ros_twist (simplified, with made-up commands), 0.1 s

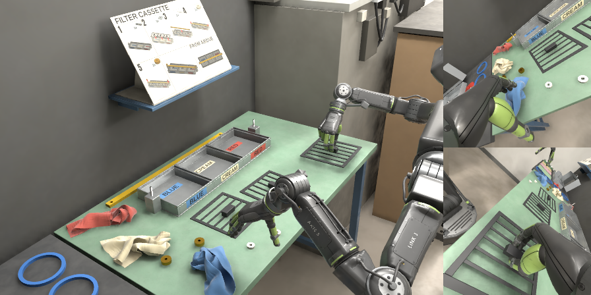R 457 -307 43, 0 0 -100, 7 100 0, 18, tips 16 31 124, 23 64 125, 6 64 125, -10 42 56, -22 42 51. L 424 410 131, 0 0 -100, -100 0 0, 96, tips 15 12 123, 21 -106 124, 4 -106 125, -13 -107 122, -28 -104 102. Base. Camera -14 1237 915, 48 -74 -48, -85 -52 -5

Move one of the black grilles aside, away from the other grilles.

right_twist: {linear: {x: -0.006, y: -0.153, z: -0.002}, angular: {x: -0.03, y: -0.02, z: -0.04}}
right_gripper: {position: 0.003}
right_thumb: {thumb_x: 0.000, thumb_y: 0.000, thumb_z: 0.000}
right_index: {index_x: 0.000, index_y: 0.000, index_z: 0.000}
right_middle: {middle_x: 0.000, middle_y: 0.000, middle_z: 0.000}
right_ring: {ring_x: 0.000, ring_y: 0.000, ring_z: 0.000}
right_little: {little_x: 0.000, little_y: 0.000, little_z: 0.000}
left_twist: {linear: {x: 0.001, y: -0.003, z: 0.001}, angular: {x: 0.00, y: 0.00, z: 0.00}}
left_gripper: {position: 0.096}
left_thumb: {thumb_x: 0.000, thumb_y: 0.000, thumb_z: 0.000}
left_index: {index_x: 0.000, index_y: 0.000, index_z: 0.000}
left_middle: {middle_x: 0.000, middle_y: 0.000, middle_z: 0.000}
left_ring: {ring_x: 0.000, ring_y: 0.000, ring_z: 0.000}
left_little: {little_x: 0.000, little_y: 0.000, little_z: 0.000}
cmd_vel: {linear: {x: 0.000, y: 0.000}, angular: {z: 0.00}}
